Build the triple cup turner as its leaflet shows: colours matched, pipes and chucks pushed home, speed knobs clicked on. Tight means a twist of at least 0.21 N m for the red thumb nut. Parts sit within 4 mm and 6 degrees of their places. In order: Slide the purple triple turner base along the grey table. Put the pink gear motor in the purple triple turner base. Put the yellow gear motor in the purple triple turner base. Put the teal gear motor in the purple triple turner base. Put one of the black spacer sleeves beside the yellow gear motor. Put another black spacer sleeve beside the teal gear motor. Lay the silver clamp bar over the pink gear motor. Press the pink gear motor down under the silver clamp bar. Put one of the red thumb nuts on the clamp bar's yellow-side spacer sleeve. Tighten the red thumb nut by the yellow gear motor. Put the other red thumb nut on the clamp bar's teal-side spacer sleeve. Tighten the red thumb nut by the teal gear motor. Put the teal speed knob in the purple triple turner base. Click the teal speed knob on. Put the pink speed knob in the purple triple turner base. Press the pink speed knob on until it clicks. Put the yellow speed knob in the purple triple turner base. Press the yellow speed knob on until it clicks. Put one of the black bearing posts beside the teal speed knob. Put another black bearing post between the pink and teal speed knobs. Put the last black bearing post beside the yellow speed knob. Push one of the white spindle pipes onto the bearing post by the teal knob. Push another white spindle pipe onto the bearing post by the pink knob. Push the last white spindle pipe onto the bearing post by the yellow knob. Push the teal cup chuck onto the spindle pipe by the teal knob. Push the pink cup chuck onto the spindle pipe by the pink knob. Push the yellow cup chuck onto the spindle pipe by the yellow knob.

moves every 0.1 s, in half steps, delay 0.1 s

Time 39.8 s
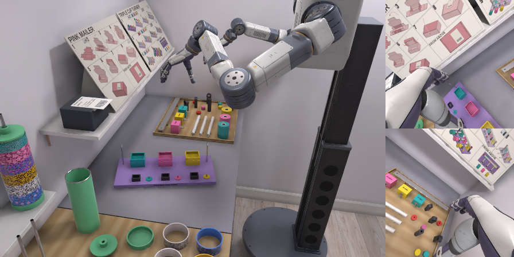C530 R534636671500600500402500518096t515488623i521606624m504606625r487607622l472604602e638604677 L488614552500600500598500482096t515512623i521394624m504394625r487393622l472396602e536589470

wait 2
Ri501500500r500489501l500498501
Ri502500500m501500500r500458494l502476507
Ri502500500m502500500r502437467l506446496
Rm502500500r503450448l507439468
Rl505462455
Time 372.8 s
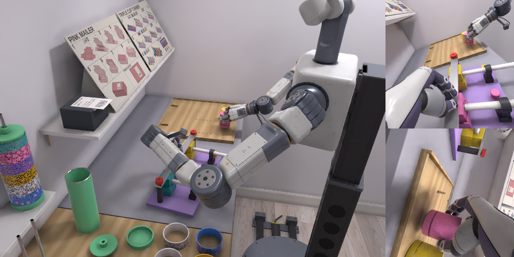C530 R546689619452551571418501443051t515512624i524578626m507578625r490540560l479540554e649620637 L489681519534593517500518402003t516462624i524444626m507444625r490459566l479461559e515642421

R485420490485492480500t503530494i498485497m499484496r500501497l500501498
R480428480481490474500
R465446463476488468500e475470511 Lt492514502
R446480432469486461500r500501498l500501498e424494517
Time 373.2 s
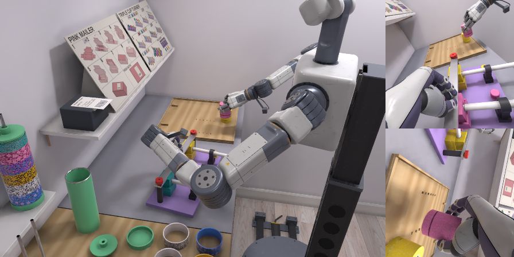C530 R544675615456565562421506438051t516512625i524578625m506578625r490541558l478541553e650612638 L489681519534593517499518402003t515462624i524444626m506444625r490459566l479461559e515642421

R428510402464482454500e375514516 Lm500496502
R419528383462482450500e344522509
R424526377462482450500r499502499e336514496
R434522369462480450500 Lt493514502m501497502
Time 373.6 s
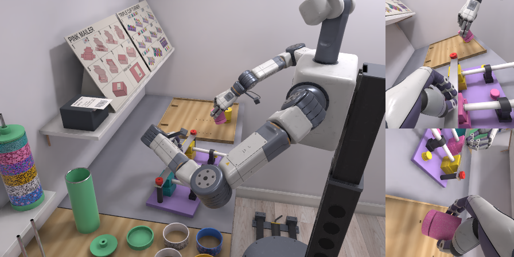C530 R532679595473588540432512428051t516512625i524578625m506578625r490542556l478542551e624614640 L489681519534593517499518402003t515462624i524444626m506444625r490459566l479461559e515642421

R450512364463482452500
R470504360465482453500
R492494359469484458500
R512484359470486463500
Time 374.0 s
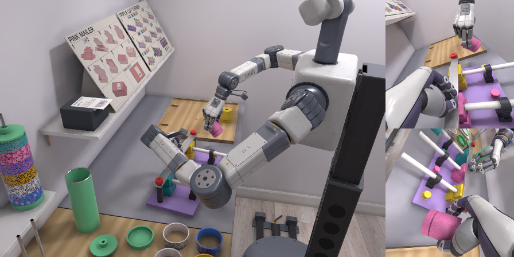C530 R527680568498598518446514417051t516512625i524578625m506578625r490543556l478542551e598616634 L489681519534593517499518402003t516462624i524444626m507444625r490459566l479461559e515642421

R529476363474488467500
R538472367478490469500e432510461
R543472368478490469500e433506460
R544472367477490471500
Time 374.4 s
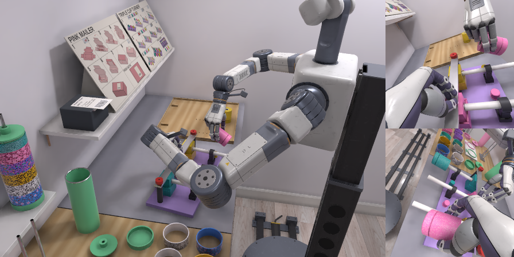C530 R534674542517599503454511412051t516512625i524578625m506578625r490543556l478542551e585618627 L489681519534593517500518402003t516462624i524444626m507444625r490459566l479461559e515642421

R544472367477490471500 Lt492514502
R543470368478490472500
R541476370478490472500 Lm499496502
R541490370478490472500
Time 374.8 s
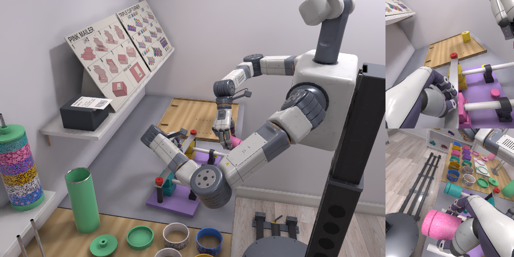C530 R544669516535593491462505408051t516512625i524578625m506578625r490543556l478542551e572623616 L489681519534593517500518402003t516462624i524444626m506444625r490459566l479461559e515642421

R536520381480490473500
R524570414486494482500e478564438
R512610449491496489500e501572457
R503624482e519566474
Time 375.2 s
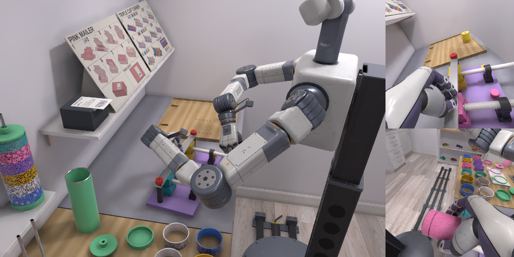C530 R551678498547587485467501406051t516512625i524578625m506578625r490543556l478542551e567634604 L489681519534593517499518402003t515462624i524444626m506443625r490459566l479461559e515642421

R494606498e520556482 Lm500497502
R480568508e513530489
R473534510t501531493m500485496 Lm501497502
R478512507
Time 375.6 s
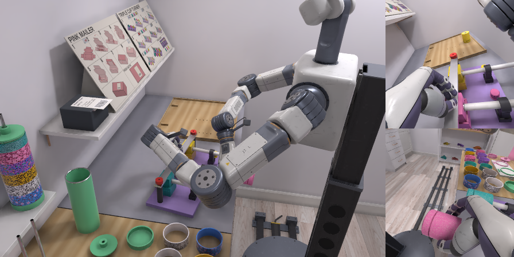C530 R549692498548586484467500405051t516512625i524578625m506578625r490543556l478542551e569641601 L489681519534593517499518402003t515462624i524444626m506443625r490459566l479461559e515642421

hold
R494502501
Lm500497502
hold
R489502505500502497500
R481502509497504493500
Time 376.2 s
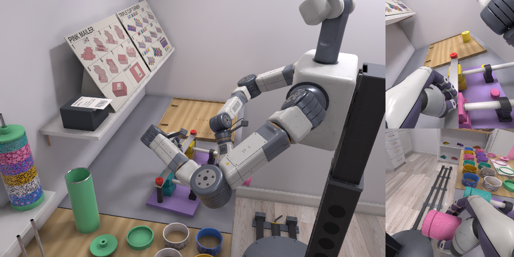C530 R549693498547587484467500405051t515512624i524578625m507578625r490543556l478542551e570642601 L489681519534593517500518402003t516462624i524444626m507443625r490459566l479461559e515642421

R476502510
R477502508
R485502504
R488502503
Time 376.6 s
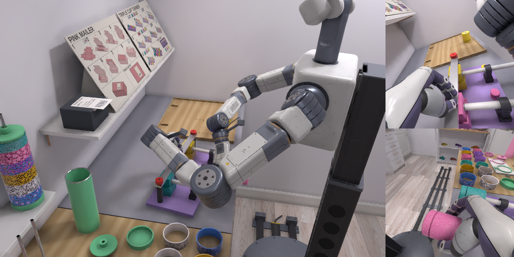C530 R546693499550585482466500406051t515512624i524578625m507578625r490543556l478542551e570642600 L489681519534593517500518402003t516462624i524444626m507443625r490459566l479461559e515642421

Lt492515502
hold
Lm500498502
Rt503540489i497480496m499480494
Rt504550482i497474493m499475491 Lt493515503
R487502505
R477502505t504552480i497472492m498472490 Lt493514503
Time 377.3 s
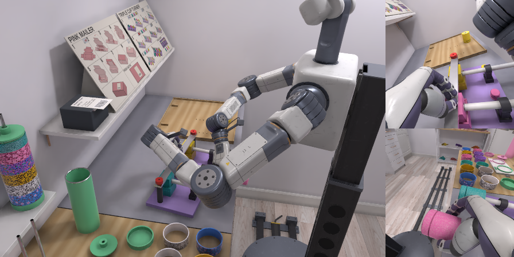C530 R546693499550585482466500406050t516513624i524578625m507578625r490543556l478542551e570642600 L489681519534593517500518402003t516462624i524444626m506444625r490459566l479461559e515642421

R464500509500500500500 Lm499497502
R457500511
R451502514 Lt493515502
R446502518 Lm500498502
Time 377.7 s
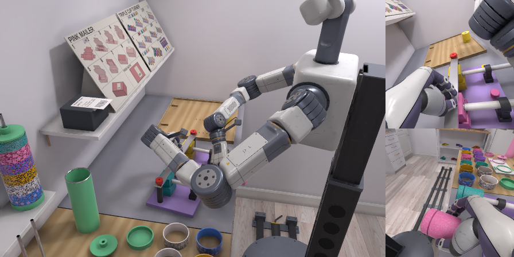C530 R543693500550585482467500406049t521512625i524578625m506576625r490543556l478542551e569642599 L489681519533593517500518402003t515461624i524444626m506443626r490459566l479461559e515642421

R444502519t498552480m500475491
R443500521t499552480m499474490
R446500520 Lt494515502m501498502
R457500516
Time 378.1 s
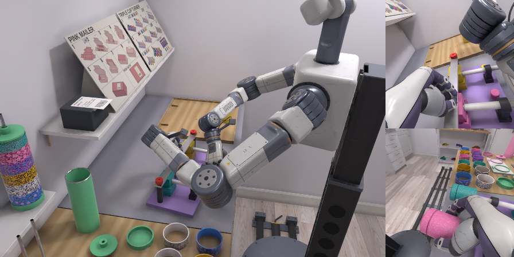C530 R538693501551584483468500405049t521513625i524578625m507577626r490543556l478542551e567642597 L489681519533593517500518402003t515462624i524444626m506444626r490459566l479461559e515642421

Lt494515502
hold
hold
R465502514502502501500 Lt495515502m500497501
R457502516500500500500
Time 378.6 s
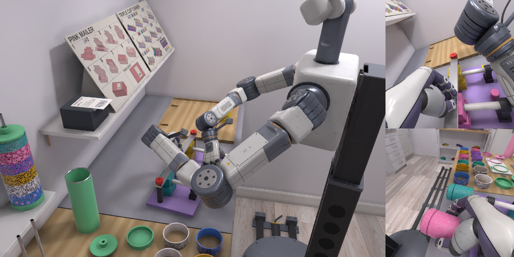C530 R536693502551584483468500405049t521513625i524578625m506577626r490543556l478542551e567642596 L489681519533593517500518402003t515462624i524444626m506444626r490459566l479461559e515642421

R450502518500498500500 Lt495515503
R454502516500498500500e485488490
R462502515
hold
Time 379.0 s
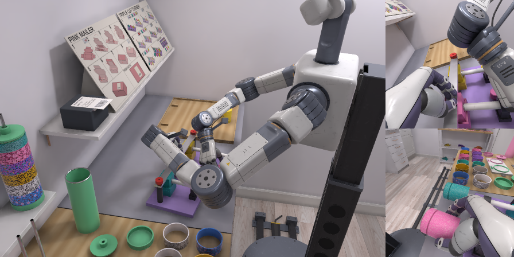C530 R532693503552584485472500404049t522513625i524578625m506576626r490543556l478542551e565641594 L489681519533593517500518402003t515461624i524444626m506443625r490459566l479461559e515642421

hold
R479500509502500501500t499549482i497473493m499475490 Lt496517503
R485502507500498500500t497542487i498477495m499479492 Lm500499502
R490502503500496500500t496534492i498482497m500483495
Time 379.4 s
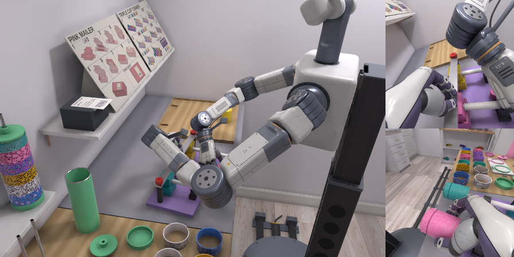C530 R532693503552584486473500404049t522513625i524578625m506576626r490543556l478542551e565641593 L489681519533593517499518402003t515461624i524444626m506443625r490459566l479461559e515642421

R496502502t496530494i499484498m500485496 Lm500499501
R497502500500498500500t495526495i499486498m500487496 Lt496517502m500499501
Rt496525496i499487498m500488497
Rt497523496i499488498m500489497
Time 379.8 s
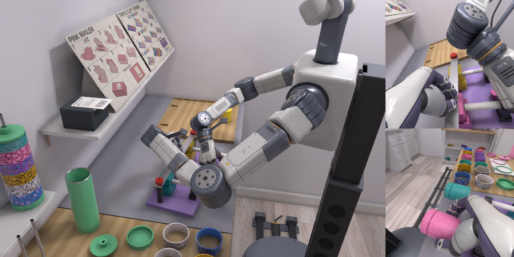C530 R533693503552584486474500403051t520511625i524578626m506576626r490543556l478542551e565642594 L489681519534593517499518402004t516463624i524444626m507444625r490459566l479461559e515642421

Rt497522496i499489498m500490497
Rt497521497i499490498 Lt495515503
R494502498i499491499m500491498
R492502497t498520498m500492498
Lt494515503m499498502
Lm499498501
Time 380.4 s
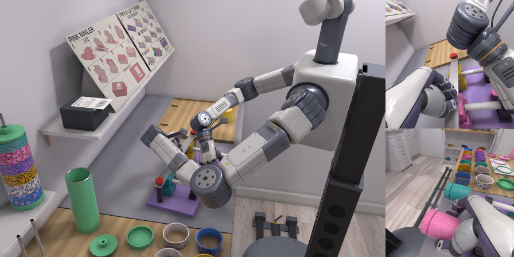C530 R533693503552584486474500403051t520510625i523577625m506576626r490543556l478542551e564642593 L489681519534593517499518402004t516462624i524444626m507444625r490459566l479461559e515642421

Lt494515502
Lm500498501
hold
Rt499515499i500494500m500494499
Rt500505500i500498500m500498500 Lt494514503
Rt500499500i500501500m500501500
Rt500497500i500503500m500503500
Rt500495500i500505500m500505500
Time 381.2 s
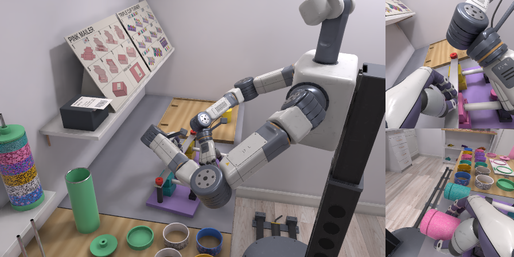C530 R533693503552584486474500403054t521508625i523579626m506577626r490543556l478542551e564642593 L489681519534593517499518402003t516462624i524444626m506443625r490459566l479461559e515642421

Rt497491499i500511499m500513499r500498504l500498504 Lt494515502
Rt495495500i500509500r500499503l500499503
Rt495500500m500507500r500498507l501498506
Rt497503500i500501500r500499504l501500503
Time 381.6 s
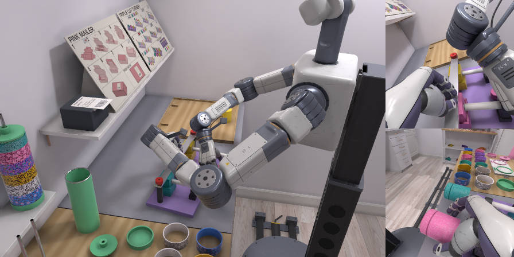C530 R532693503552584486475500403073t517501625i524589626m506589625r490542559l478540554e564642593 L489681519534593517499518402003t516462624i524444626m506443625r490459566l479461559e515642421

Rr500500504l500500503
R496498499r500500502l500500502
R496482499r500500502
R494460498t499500500r500500502
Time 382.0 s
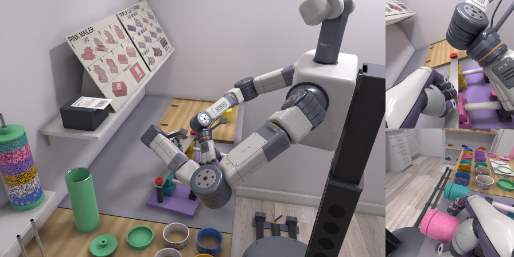C530 R533693503553584486475500403070t516504624i524589625m506590626r490541564l478540558e564641593 L489681519534593517499518402003t516462624i524444626m506443625r490459566l479461559e515642421

R494436498500502497500r500500502l501500501 Lm501499501
R495422507498506496500r500499501e495462528 Lt493515502
R501434547496518495500
R506458595495530494500 Lm500499501
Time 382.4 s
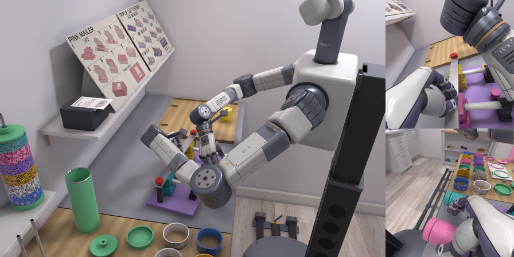C530 R532680503553583484472500404070t515504624i524589625m506590626r490540566l479540559e564635599 L488681519534593517500518402003t517462624i524444626m507443625r490459566l479461559e515642421

R512488639493538493500
R516504654490538493500e618498617
R516512659491536491500 Lm499499502
R516514656493536493500
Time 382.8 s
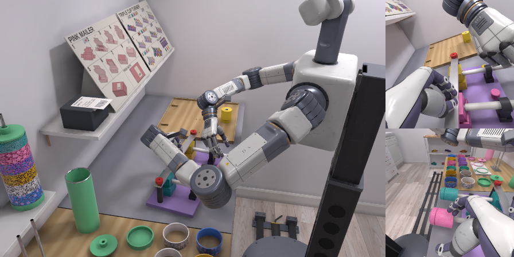C530 R535677527550580468451496413070t515504624i524589625m506590626r490540566l479540559e584634620 L488681519534593517500518402004t516462624i524444626m507444625r490459566l479461559e515642421

R516514656493536493500 Lt492514503
R516514656493536493500e621484562
R514514655493536493500e613480549
R513514657493536493500e601476538 Lt493514502
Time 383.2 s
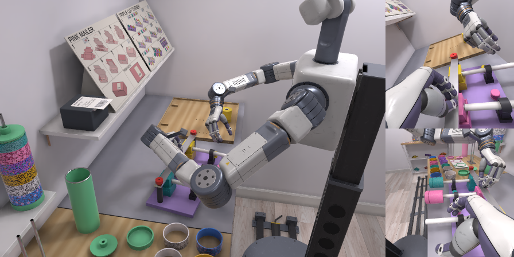C530 R539679556544577453431495427070t515504624i524589625m506590626r490540566l479540559e607632632 L489681519534593517500518402003t516462625i524444626m506444626r490459566l479461559e515642421

R514514655493536493500e593480527
R516514656493536493500e584478520 Lm500499501
R517516655493536493500e571482514
R516514656493536493500e559482510
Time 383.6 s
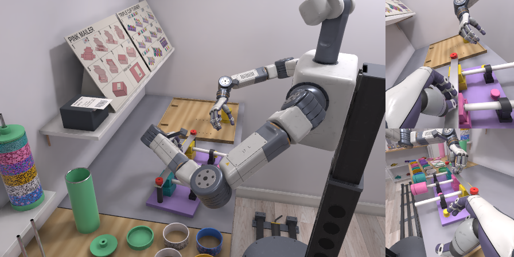C530 R543681584534573440416495446070t515504624i524589625m506590626r490540566l479540559e624628637 L489681519534593517499518402003t516462625i524444626m506444626r490459566l479461559e515642421

R516514656493536493500e547486507
R516514654493536493500e535492503
R516514656492536494500e522494501
R516516649492536494500e507498500
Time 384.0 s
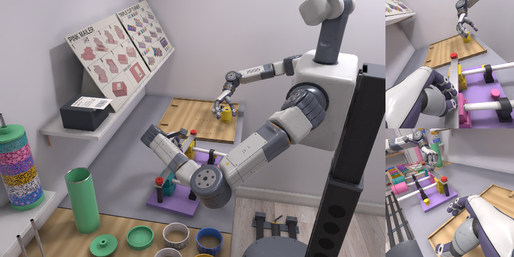C530 R546683613521568430405497468070t515504624i524589625m506590626r490540566l479540559e631626638 L489681519534593517499518402003t516462624i524444626m506444626r490459566l479461559e515642421

R514514638493532493500 Lm501498500
R514514618495528494500 Lt493514501
R508518582496520495500
R502524548498512496500
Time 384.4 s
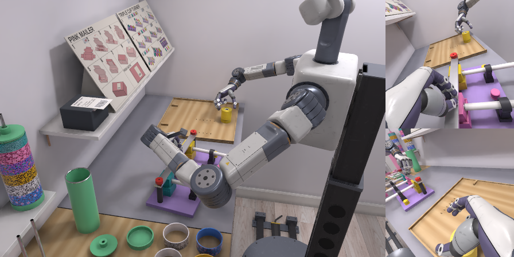C530 R549685638508564424401499488070t515504624i524589625m506590626r490540566l479540559e630627637 L488681519534593517500518402003t516462624i524444626m507443625r490459566l479461559e515642421

R496520519
R495512507 Lt492514503m499500502
hold
hold
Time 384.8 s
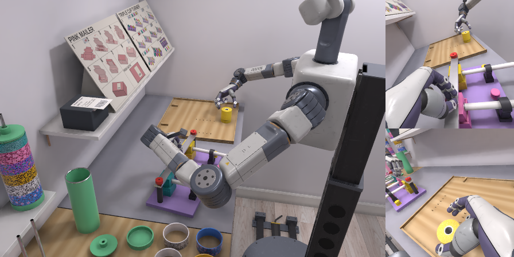C530 R550687642506563423400500492070t515504624i524589625m506590626r490540566l479540559e628629637 L489681519534593517500518402004t516462623i524444626m507443625r490459566l479461559e515642421

hold
R496518502 Lt492513502
R496534502
R497550500503500500500 Lt492512502
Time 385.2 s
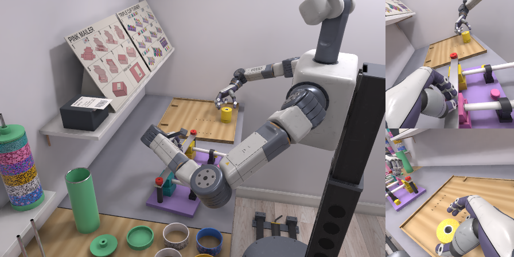C530 R550690642507564423400500491070t515504624i524589625m506590626r490540566l479540559e627630636 L489681519534593517499518402004t516463624i524444626m506444625r490459566l479461559e515642421

R496554499
R496550499
R496542499
R494524501
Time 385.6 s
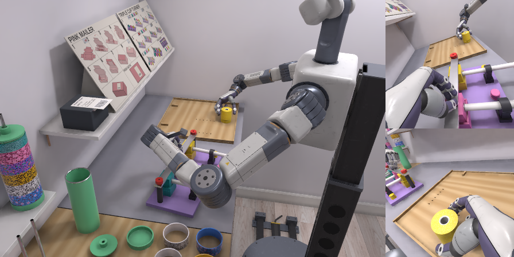C530 R550699642506565424400500492070t515504624i524589625m506590626r490540566l479540559e624635634 L489681519534593517499518402004t516463624i524444626m506444625r490459566l479461559e515642421

hold
Lt492511503
hold
Lt492511502m500499501
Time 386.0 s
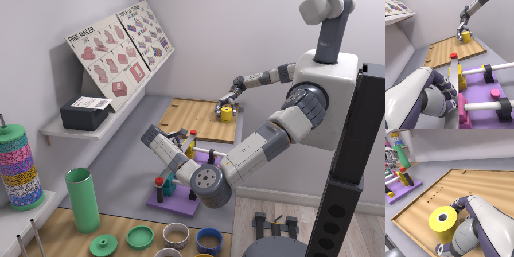C530 R550700642506565424400500491070t515504624i524589625m506590626r490540566l479540559e623635634 L489681519534593517500518402003t516461625i524444626m506443626r490459566l479461559e515642421

Rt500505500i500495500m500495500
hold
Ri500495500m500495500 Lt492513502
Rt500504500i500495500m500495500
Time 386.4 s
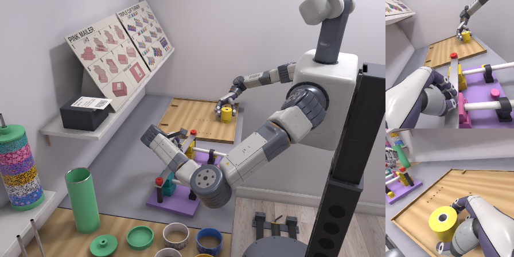C530 R550700642506565424400500491061t515508624i524584625m506585626r490540566l479540559e623635634 L489681519534593517500518402003t516461624i524444626m506443626r490459566l479461559e515642421

Rt500504500i500495500m500495500 Lm501500501
Rt500504500i500495500m500495500
Rt500504500i500495500m500494500
Ri500498500m500497499 Lt492514501
Rt501516498i499494499m500493498r500500498l500500499
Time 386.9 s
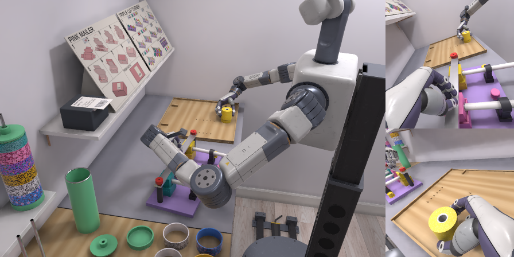C530 R550700642506565424400500491054t515510625i524579626m506579626r490540566l479540559e623635634 L488681519534593517500518402003t516461625i524444626m507443626r490459566l479461559e515642421

Rt502527495i499489498m500489496r500500497l500500497 Lm499500500
R496492502t502530494i499487498m500487496
R496474502t502530494i499484498m500484496r500500497l501501498 Lt492513502
R503452500500504497500r500500497l501501498
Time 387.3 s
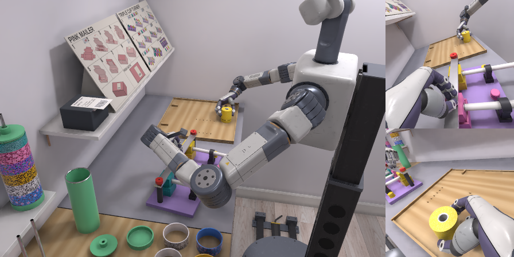C530 R550698642506565424400500491051t515513624i524579625m507579625r490540563l479540556e624634634 L489681519534593517499518402004t516462624i524444626m506444625r490459566l479461559e515642421

R517436497501506491500l501501498
R536442484507514480500r500500497l500500498
R554466462512522469500
R561490438516530460500t502531493r500501497l500500498 Lm500499501
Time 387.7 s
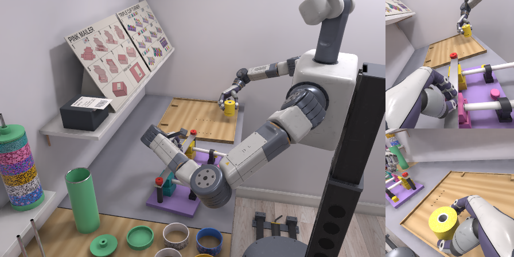C530 R556688640507567426401511500050t515513624i524578626m507579625r490540559l479540554e640623638 L489681519534593517499518402004t516462624i524444626m506444625r490459566l479461559e515642421

R544502408518532454500
R517506384518532454500 Lt493512503
R497506370517530456500r500501499l500501498 Lm500499502
R494506375516530457500
